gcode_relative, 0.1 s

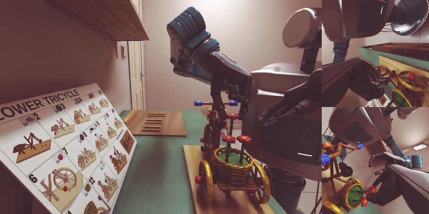R 578 -99 1018, 25 23 -94, -66 75 0, 12, tips 16 28 125, 15 65 126, 6 45 63. L 501 -38 989, 53 -53 -66, 83 49 27, 30, tips 15 -25 124, 21 -69 125, 4 -69 125. Base. Camera 923 10 1121, -69 -67 -25, -69 72 -1

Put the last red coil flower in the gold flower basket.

T1 G91 G1 X-0.6 Y0.5 Z-3.6 A0.0 B0.0 C0.0 S0.0
T2 G91 G1 X0.0 Y0.0 Z0.0 A0.0 B0.0 C0.0 S29.7
